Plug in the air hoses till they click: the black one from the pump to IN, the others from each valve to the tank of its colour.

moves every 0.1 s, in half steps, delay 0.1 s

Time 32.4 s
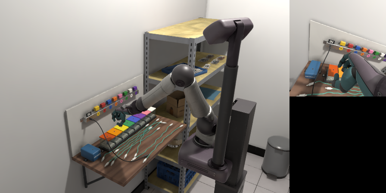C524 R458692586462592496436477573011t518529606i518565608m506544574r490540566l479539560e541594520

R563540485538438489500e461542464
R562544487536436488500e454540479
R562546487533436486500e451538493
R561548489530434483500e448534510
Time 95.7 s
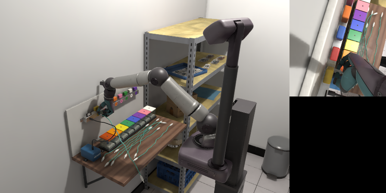C524 R427694615435569469551570550001t517534607i519553608m506545562r490544556l478542551e517611567

hold
R504492500
hold
hold
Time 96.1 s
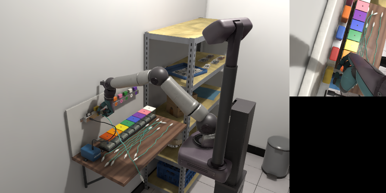C524 R428694615435569469551570550001t517533607i519553608m506545562r490544556l478542551e518610566

Rt502510496i502488492
Rt499500500i500499500
Rt500498500i500502500
Rt500495500i499504499
Rt501493500i499508498m500499503r500499502l500499501
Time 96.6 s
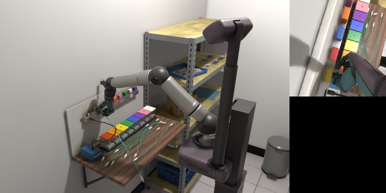C524 R428693615434569470551570550004t517532607i519556609m506545562r490544556l478542551e518610566

Rt500498499i498508498m500499506r500498506l501497503
Rt500502499i499505500r500499504l500499504
Rm500500506r500497504l500499503
Rm500500506r500498504l500501504
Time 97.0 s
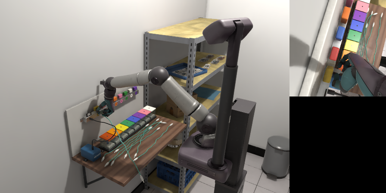C524 R428693615435569470551570550010t517529607i518564608m506544568r490542560l478540554e518610566

Ri500499500r500499505l501499504
R506500497502496501500l501499504
R513500493503490504500m500500502
R520500488503484506500
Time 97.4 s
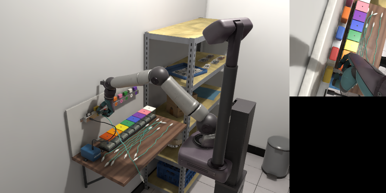C524 R428694615435569469550570551008t517530607i518564608m506544573r490540566l479539559e518610566

R524498486503478506500m500500501
R524500486503480506500
hold
hold
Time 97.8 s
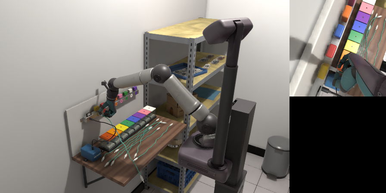C524 R431694613436568464543570557008t517531607i518563608m506544574r490540566l479539559e521607566

hold
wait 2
R511488504t500498500i500502500
R520476509502500501500
R533466507508496502500t500498500
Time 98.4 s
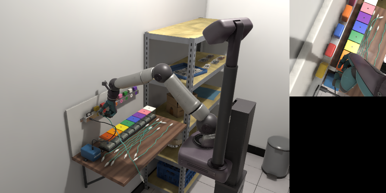C524 R431694612436567463541571558009t517530607i518564608m506544574r490540566l479539559e522606566

R544460499516490504500
R553464479530480508500
R559470460544472511500
R566478436550462512500
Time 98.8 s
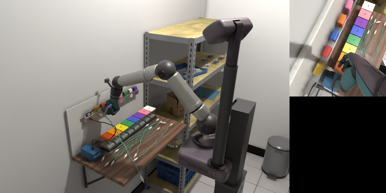C524 R437689613436569465538567564011t517528606i518565608m506544574r490540566l479539559e527600563

R570486420553454511500
R573496410550448510500
R572504408547442506500
R574514409544440504500
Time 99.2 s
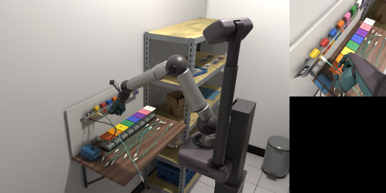C524 R446686603439573471518549585011t517528606i518565608m506544574r490540566l479539559e540590552

R573524410540438502500
R571532414538436498500
R571540418534434496500
R568544424532432495500
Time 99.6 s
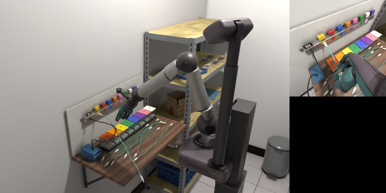C524 R457690589447579469488529595011t517528606i518565608m506544574r490540566l479539559e550585546

R566550427531430494500
R563552432529430493500
R560554435528430495500
R558554438526430494500
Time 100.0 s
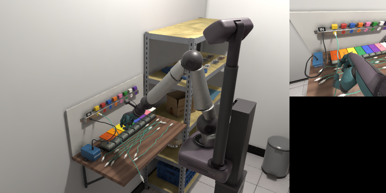C524 R468697578461586467455514588011t517528606i518565608m506544574r490540566l479539559e555584548

R557552440526430494500
R554552441524430495500
R554552441524430495500
R550554443521428496500e472510521
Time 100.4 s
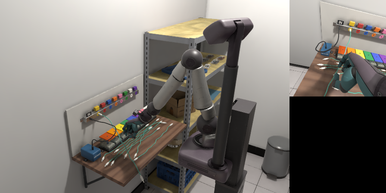C524 R476706569476592468426504568011t517528606i518565608m506544574r490540566l479539559e555584552

R549554445521428496500e466514520
R546556450519428495500e457518524
R543558453516428495500e454522529
R537556459514426496500e448526535
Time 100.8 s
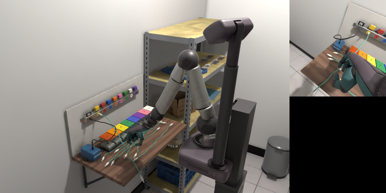C524 R484714561490596473407500536011t517528606i518565608m506544574r490540566l479539559e551586556

R530556467513426498500e447532541
R524556474508426498500e442538550
R517560482505426498500e436546556
R510562490498426499500e431556562
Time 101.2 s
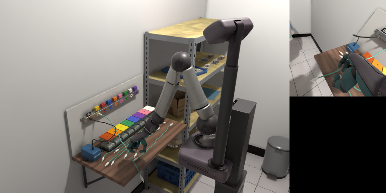C524 R489723555501598479400501498011t517528606i518565608m506544574r490540566l479539559e543590561

R506564497494426499500
R504560500489434499500
R503552502489444499500
R504536500492462498500
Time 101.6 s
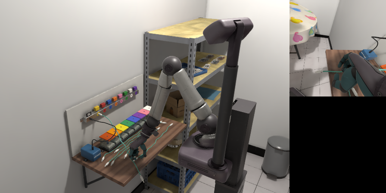C524 R490732554510597479408501461011t517528606i518565608m506544574r490540566l479539559e532598570

hold
hold
hold
hold
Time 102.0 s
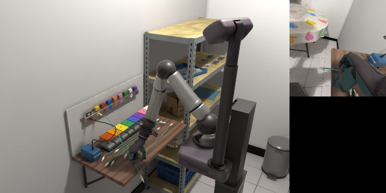C524 R491737554514596478415500447011t517528606i518565608m506544574r490540566l479539559e527604573

hold
R505498503504490509500
R507498504511478518500
R510498506521466528500
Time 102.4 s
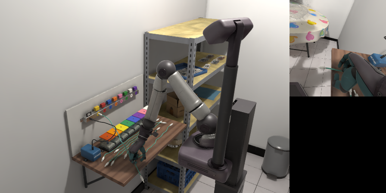C524 R491737554513597479417499445011t517528606i518565608m506544574r490540566l479539559e527604573

R512500507528456532500
R513500505536452529500
R511500504545450523500
R512500500552452518500
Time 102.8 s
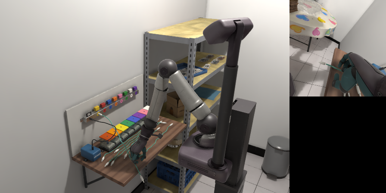C524 R492737556501600495431497428011t517528606i518565608m506544574r490540566l479539559e529602574

R509500500555452512500
R512502500557452505500
R509502500556450499500
R509504500557450493500
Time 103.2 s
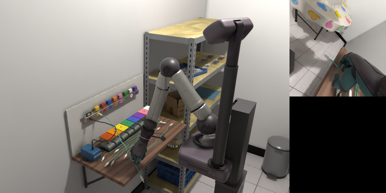C524 R493738557493597522451516414011t517528606i518565608m506544574r490540566l479539559e531598567

R507502499556450490500
R507504499556450490500
R507502499555452487500
R506502501549452482500
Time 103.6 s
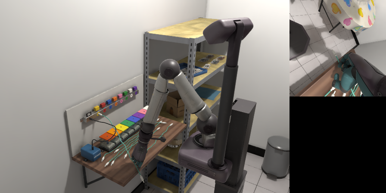C524 R493738558488588547476543413011t517528606i518565608m506544574r490540566l479539559e530596553

R507502504547452474500
R506502506544454467500
R507500508540456461500e492562330
R505498512524466454500e483562383
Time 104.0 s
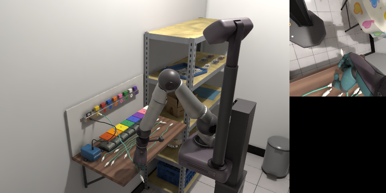C524 R494739559485576563503564423011t517528606i518565608m506544574r490540566l479539559e527600528

R503496515502480448500e466558442
R501496519481496444500e446552502
R501496519466504442500
R501496519455508445500
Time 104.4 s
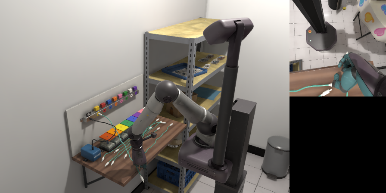C524 R495738560498577563529561426011t517528606i518565608m506544574r490540566l479539559e523609515

R500496516448510450500
R499496518441512453500
R500496516439512457500
R500498516444512462500
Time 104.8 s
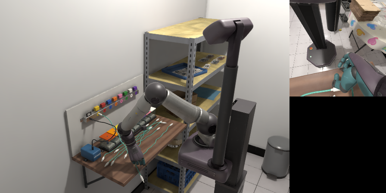C524 R495738562523588541537531413011t517528606i518565608m506544574r490540566l479539559e512616527

R501498514452510466500
R501498510465508476500
hold
hold
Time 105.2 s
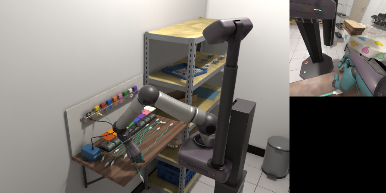C524 R496738563540590518536502407011t517528606i518565608m506544574r490540566l479539559e504625541

hold
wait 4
R503500499
R503502499
hold
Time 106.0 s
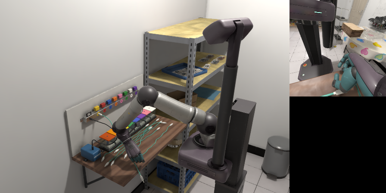C524 R496738563542590515535500406011t517528606i518565608m506544574r490540566l479539559e503627543

hold
hold
hold
R503494502501512507500
R503488502499526513500
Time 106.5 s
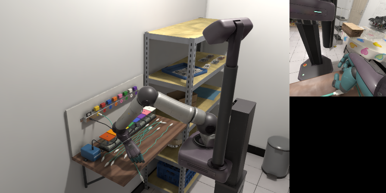C524 R496739563542590515535500406011t517528606i518565608m506544574r490540566l479539559e503627543

R505482503499542522500
R507480504498552529500
R507480499499560531500
R510484494496564532500
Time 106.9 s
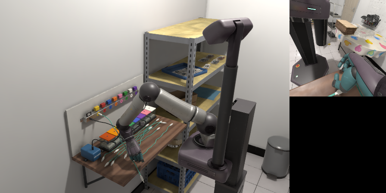C524 R496737563536593508519502402011t517528606i518565608m506544574r490540566l479539559e506621546

R510490490494566531500
R511496485492566530500
R512500484493566528500
R512502484492566527500
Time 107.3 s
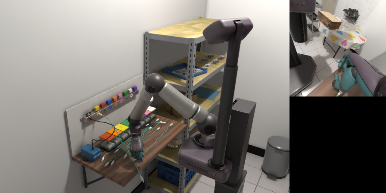C524 R496736561521598496485499401011t517528606i518565608m506544574r490540566l479539559e512613551

R513506482491568525500
R513508482490568522500
R511508481489570519500
R511508481489570515500
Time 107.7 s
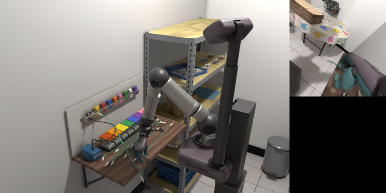C524 R497737558505599487453491412011t517528606i518565608m506544574r490540566l479539559e517608558

R510510483489570512500
R511510481491572509500
R511510481490572506500
R511510481492572502500
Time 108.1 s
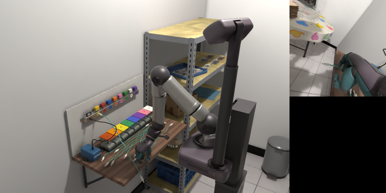C524 R497738555492598482426482436011t517528606i518565608m506544574r490540566l479539559e519608563

R509510480495572502500
R508510482496572500500
R510510483498566499500
R508508486499556497500
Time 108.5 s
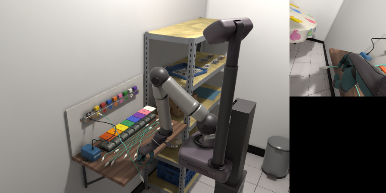C524 R498740551484597482407479468011t517528606i518565608m506544574r490540566l479539559e517610564

R508506491501538498500
R505502496
R504500500500510500500
hold
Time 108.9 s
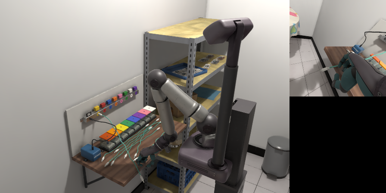C524 R499741550481597486402480492011t517528606i518565608m506544574r490540566l479539559e514612560

hold
hold
R501498498507492499500
R497496496512484500500
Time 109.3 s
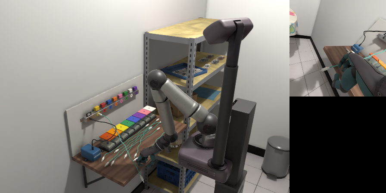C524 R499741550481597486402480494011t517528606i518565608m506544574r490540566l479539559e514612560

R494494494520474497500
R492494493524468498500
R491494491529462498500e517472452
R491494491530460496500e518474451
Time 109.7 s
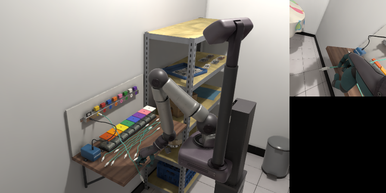C524 R498740549484598494404483479011t517528606i518565608m506544574r490540566l479539559e516609556

R489494491530460496500
R489494491530460496500
R491494492531460497500
R493494492530460496500
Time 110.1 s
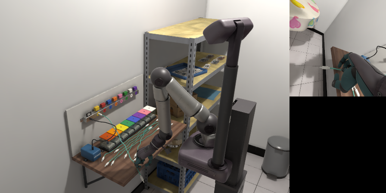C524 R496740548486599506410490457011t517528606i518565608m506544574r490540566l479539559e519605549

R493494492527464497500
R495496493523468497500
R498498495516478500500
R499498497
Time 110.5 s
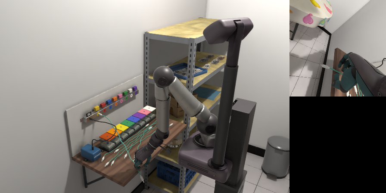C524 R495739547485597517420498440011t517528606i518565608m506544574r490540566l479539559e522602544

hold
R502498501
R502498501500500500500
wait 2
R504512493
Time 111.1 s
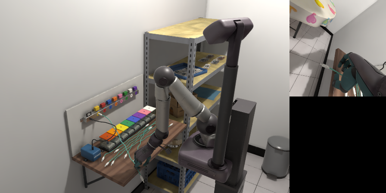C524 R494739547484597519422500437011t517528606i518565608m506544574r490540566l479539559e522602543

R508526486
R510544474
R512554466
R512558466
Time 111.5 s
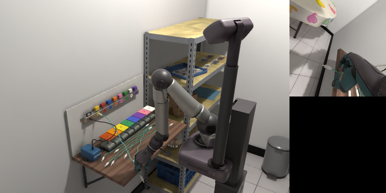C524 R495743545485597519422500438011t517528606i518565608m506544574r490540566l479539559e519605541

R510558474
R503548486500500500500
R498536499
R498522503
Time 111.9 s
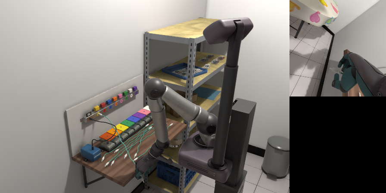C524 R496752541485597519422500437011t517528606i518565608m506544574r490540566l479539559e511614537

hold
hold
R502500501
hold
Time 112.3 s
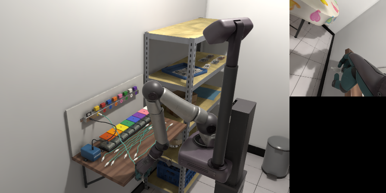C524 R496754541485597519422500437011t517528606i518565608m506544574r490540566l479539559e509618537

hold
R499502502502500501500
R497504501503500502500
R496504500
R498502499
hold
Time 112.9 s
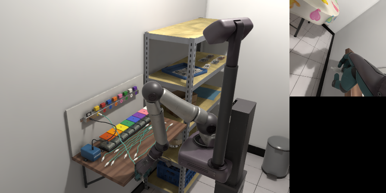C524 R495754541484597520422500437011t517528606i518565608m506544574r490540566l479539559e509618536

hold
Rt500505500i500495500
hold
Ri500495500
Rt500502500i501495500
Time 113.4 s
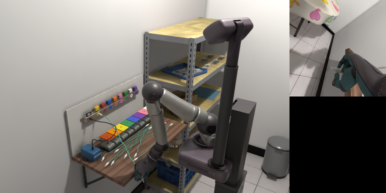C524 R495754541484596521422500437006t517532607i518562608m506544574r490540566l479539559e508619536

R502500501i501495500
Rt500502500i501495500
Rt500499499i500499499
Rt501504497i501495497m500500498r500500499l500500499
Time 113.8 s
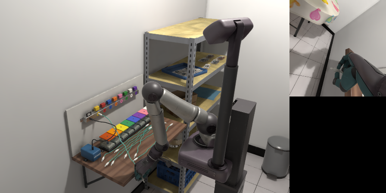C524 R495755541484596521422500437002t517533607i519557609m506544574r490540566l479539559e508619536

Rt502510494i502491494m500500497r500500497l500500498
Rt502514492i503487492m500500497l501500497
Ri502488492m500500497r500500497
Rt501510495i502490494m500500497r500500497l501501497
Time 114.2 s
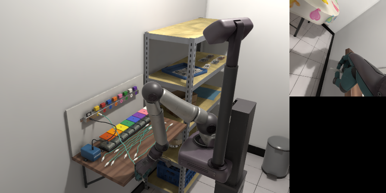C524 R495755541484596521422500437000t518535605i519556607m506544572r490540563l479539557e508619536

Rt500506498i501493497m500500497r500500497
Rm500500497r500500497l500500498
Rm500500497r500500497l500500498
Rt501507497m500500497l500500498
